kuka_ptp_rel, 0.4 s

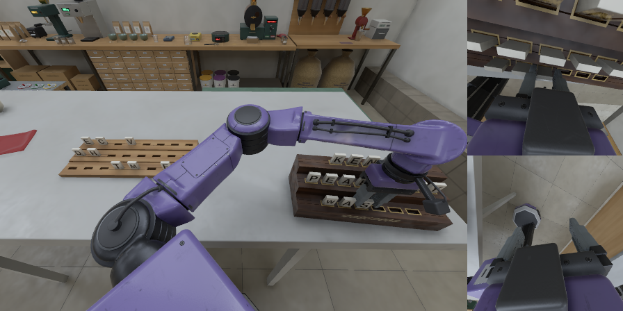R joints 166 51 29 62 8 -156 71, 431 -520 1386, 0 0 -100, -17 -99 0, 94. L joints 102 8 89 71 -41 -115 141, 532 -28 1133, 0 0 -100, 63 -77 0, 36. Torso joints 839. Base. Head 45 46. Camera 107 57 1556, 49 49 -72, 71 -71 0

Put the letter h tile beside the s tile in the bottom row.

R: PTP_REL {A1 0.01, A2 -0.18, A3 -0.03, A4 0.03, A5 0.13, A6 0.03, A7 0.09}
L: PTP_REL {A1 6.74, A2 4.53, A3 1.08, A4 3.06, A5 9.33, A6 -6.65, A7 3.49}
L: GRIP(38.8)
